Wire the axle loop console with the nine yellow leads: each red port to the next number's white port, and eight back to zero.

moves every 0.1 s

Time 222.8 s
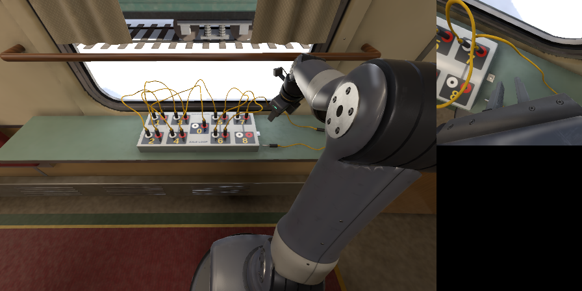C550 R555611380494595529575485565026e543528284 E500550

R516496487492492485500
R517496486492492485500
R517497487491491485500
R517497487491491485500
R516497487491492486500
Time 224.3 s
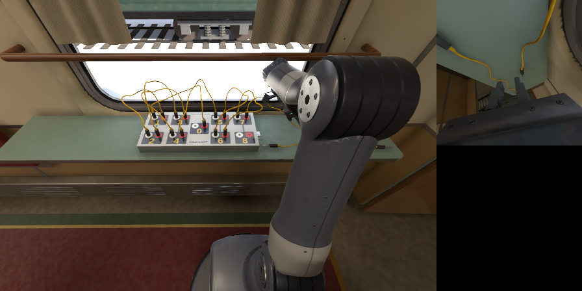C550 R582611374564576498518488598026e540533298 E500550

R517508512492491485500
R516510511492491485500
R513511509493493488500
R509509507495495491500
R505506504497497494500
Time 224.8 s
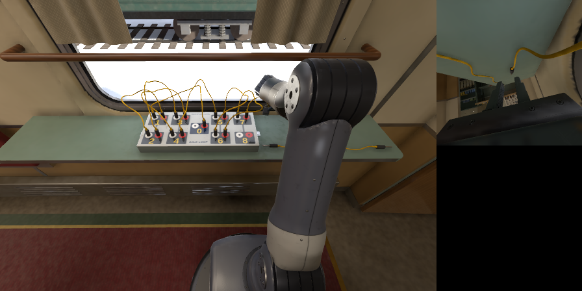C550 R589616380581559499503499600026e540538308 E500550

hold
hold
hold
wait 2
R502499499
hold
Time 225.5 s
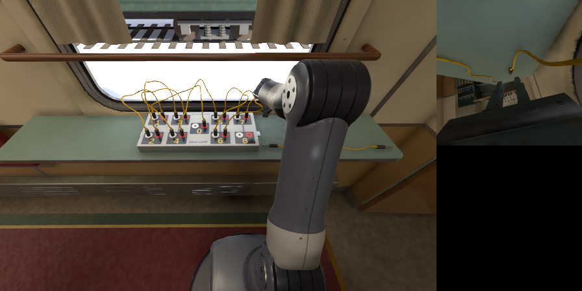C550 R590617380582557499501500600026e540539309 E500550

hold
hold
R509503500500503500500
R519507501499507500500
R529513501499511500500
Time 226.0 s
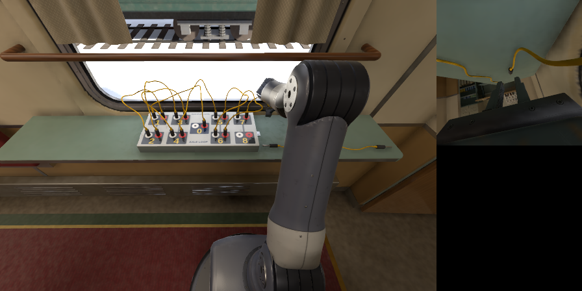C550 R594618381582557494506500600026e542541312 E500550

R534516502500513500500
R531518501500511500500
R522517499500506500500
R512514498
R505509499
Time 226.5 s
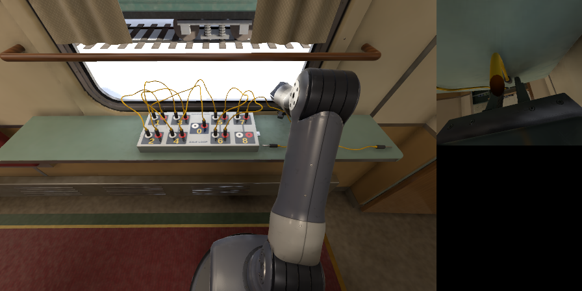C550 R607627381580557482522501598026e548549321 E500550

R501504499500500500500
hold
hold
R500501499500500500474
hold
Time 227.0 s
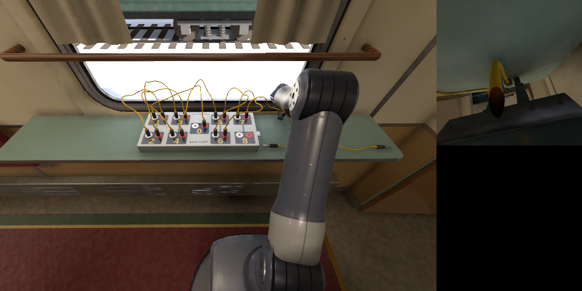C550 R607628381580557482522500598020e548549321 E500550

hold
R500501498
hold
hold
R500499498501501502500
R500494498504502503500
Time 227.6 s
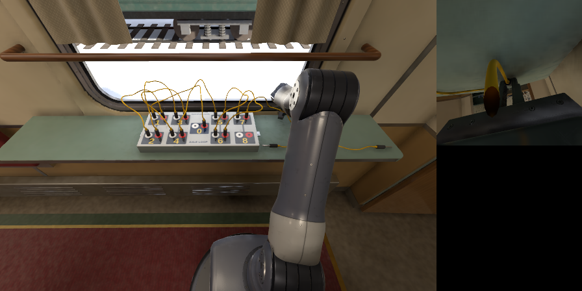C550 R607628381579558482523499597013e549549321 E500550

R500486499508503504500
R498480499512504505500
R494480498515505506500
R488484496516506507500
R485488494516506508500
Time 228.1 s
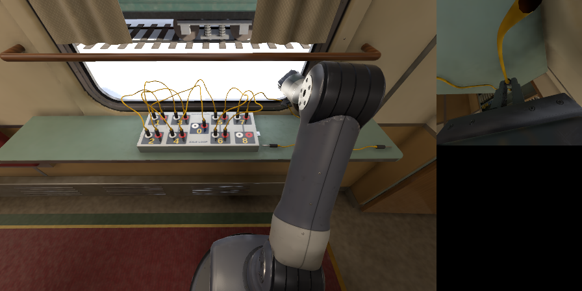C550 R604619380571569491532478592013e548542312 E500550

R483490493516506508500
R482490493517506508500
R481490493517505509500
R481490492516505509500
R482490491515505509500
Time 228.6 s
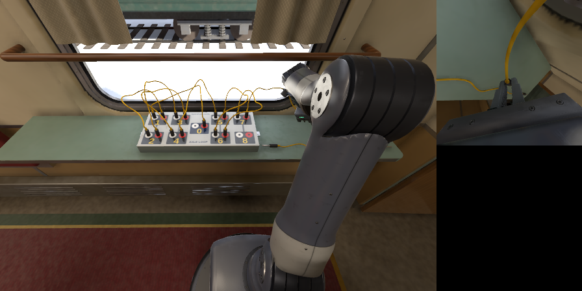C550 R594614377560580508546458578013e545533297 E500550

R481490491515505510500
R480489491516505510500
R480490490516505510500
R480490490515505511500
R480490489514505512500
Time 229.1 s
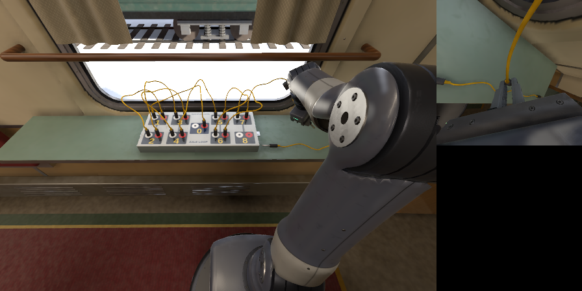C550 R583609372545585527562448559013e542528280 E500550

R478489489514505512500
R477489488513505512500
R477489488513505513500
R476490488512505513500
R474490487512505514500
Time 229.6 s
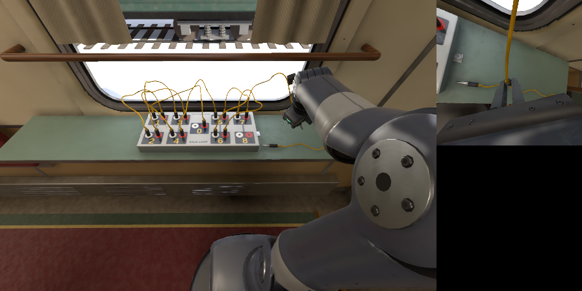C550 R570603365529585545579453540013e539525262 E500550

R468492487511506515500
R462495488509507515500
R455499489507507516500
R450502489506508516500
R448503490505508516500
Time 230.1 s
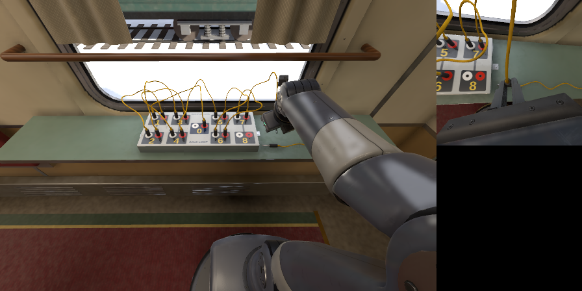C550 R547602359512583555594472521013e539526248 E500550

R447504491504509516500
R450505499502510515500
R455506512501510515500
R465506520500509512500
R476505521500507509500
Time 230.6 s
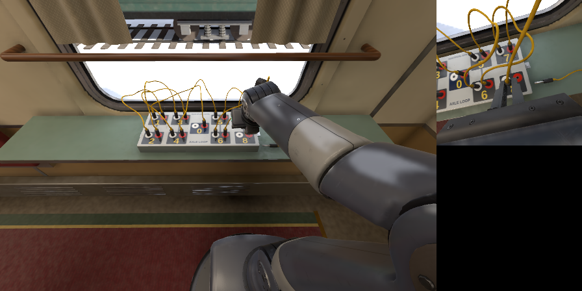C550 R523605363501582557600496503013e541526252 E500550

R487503515500504505500
R495502507
hold
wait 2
R501499500
R501501500
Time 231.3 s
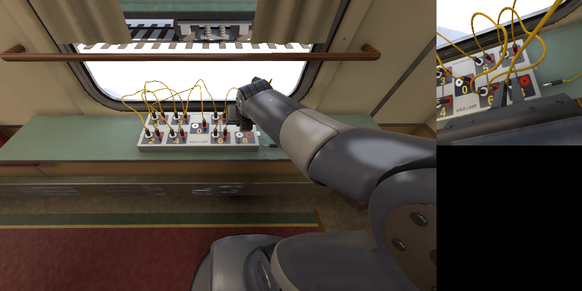C550 R521605366500582557600499501013e540526257 E500550

R501505500501501501500
R501509500
R501512500500501501500
R501511500
R501509500
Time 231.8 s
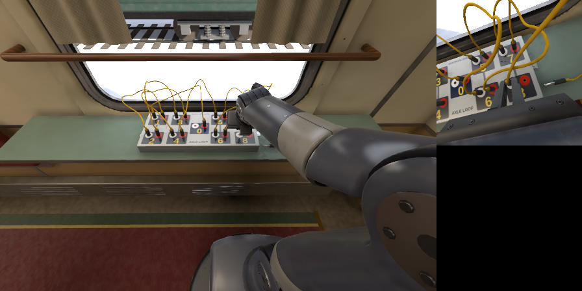C550 R521610366500582557600500499013e540525258 E500550

R500505500
hold
hold
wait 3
R501500501
hold
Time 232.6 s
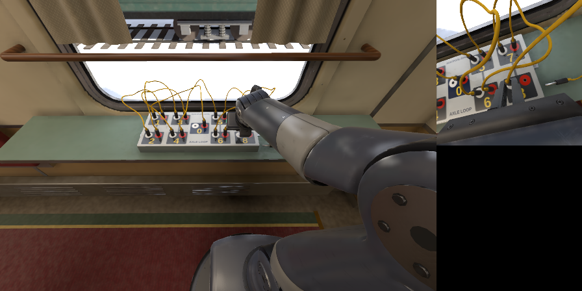C550 R521612366500582557600501499013e540525259 E500550

hold
R500503500
R500506500
R501511500
R501515500
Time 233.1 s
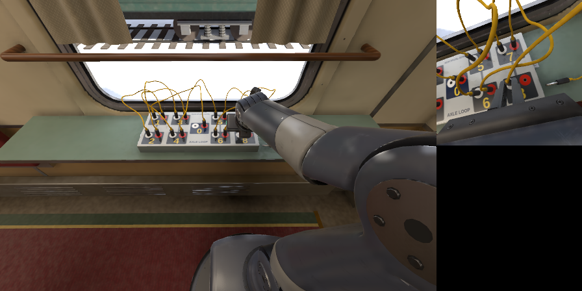C550 R521613366500582557600500499013e539525261 E500550

R501517501
R500519500
R500520500
R501517500
hold
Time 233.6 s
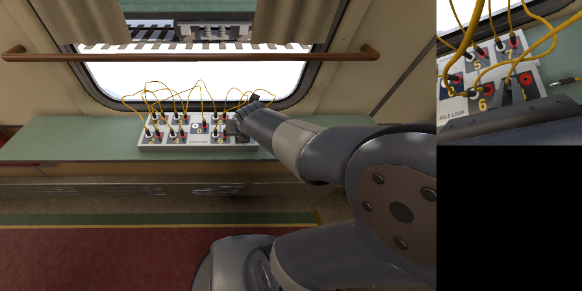C550 R521618367500580559600501500013e539525263 E500550

R501514500
R501506500
R501497500
R501496500
R501495500
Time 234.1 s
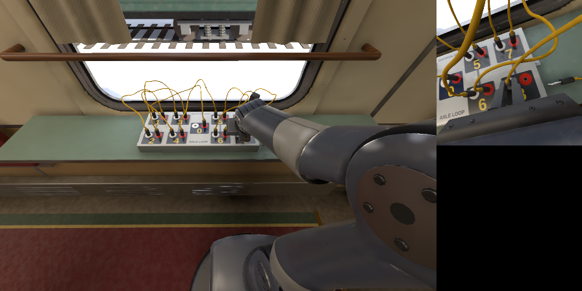C550 R521617366500582557600500500013e539525262 E500550

hold
hold
R501495500501500501510
R501495500501500501508
hold
